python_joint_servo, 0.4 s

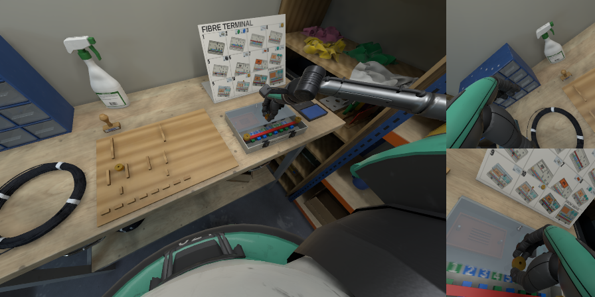R joints 56 84 -66 122 50 -59 59, 456 -329 963, -1 2 -100, 99 -17 -2, 17, tips 15 32 124, 23 62 125, 6 66 125, -10 42 56, -22 42 51. L joints 93 86 -40 117 89 -105 37, 361 378 1301, 0 -1 -100, -99 -16 0, 96, tips 15 12 123, 21 -106 124, 4 -106 125, -13 -107 122, -28 -104 102. Torso joints 318. Base. Head -18 52. Camera 95 -23 1363, 54 -19 -82, -30 -95 2
right.servo_j([0.977, 1.458, -1.145, 2.129, 0.872, -1.021, 1.029])
right.gripper.move(0.017)
right.move_thumb(0.015, 0.032, 0.124)
right.move_index(0.023, 0.062, 0.125)
right.move_middle(0.006, 0.066, 0.125)
right.move_ring(-0.010, 0.042, 0.056)
right.move_little(-0.022, 0.042, 0.051)
left.servo_j([1.629, 1.499, -0.706, 2.035, 1.551, -1.840, 0.639])
left.gripper.move(0.096)
left.move_thumb(0.015, 0.012, 0.123)
left.move_index(0.021, -0.106, 0.124)
left.move_middle(0.004, -0.106, 0.125)
left.move_ring(-0.013, -0.107, 0.122)
left.move_little(-0.028, -0.104, 0.102)
torso.move(0.318)
base.move(0.000, 0.000, 0.000)
head.move(-0.307, 0.906)

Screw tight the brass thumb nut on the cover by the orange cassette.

right.servo_j([1.088, 1.178, -1.211, 2.056, 0.717, -1.692, 1.795])
right.gripper.move(0.002)
right.move_thumb(0.016, 0.035, 0.123)
right.move_index(0.024, 0.060, 0.124)
right.move_middle(0.006, 0.061, 0.124)
right.move_ring(-0.010, 0.043, 0.056)
right.move_little(-0.021, 0.042, 0.051)
left.servo_j([1.631, 1.498, -0.703, 2.035, 1.552, -1.844, 0.640])
